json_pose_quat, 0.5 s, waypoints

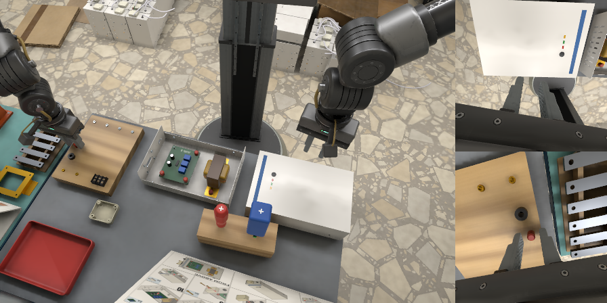R 439 -463 47, 0 0 -100, -16 -99 0, 28. L 460 206 193, 0 0 -100, -32 -95 0, 26. Base. Camera 844 47 794, -50 -6 -86, -13 99 0
{"right": {"position": [0.439, -0.463, 0.047], "rotation": [0.001, -0.997, 0.078, 0.000], "gripper": 0.028}, "left": {"position": [0.460, 0.206, 0.193], "rotation": [0.001, 0.986, -0.165, -0.002], "gripper": 0.026}, "base": [0.000, 0.000, 0.000]}

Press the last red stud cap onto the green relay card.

{"right": {"position": [0.439, -0.463, 0.044], "rotation": [0.001, -0.997, 0.078, -0.001], "gripper": 0.000}, "left": {"position": [0.459, 0.206, 0.193]}}
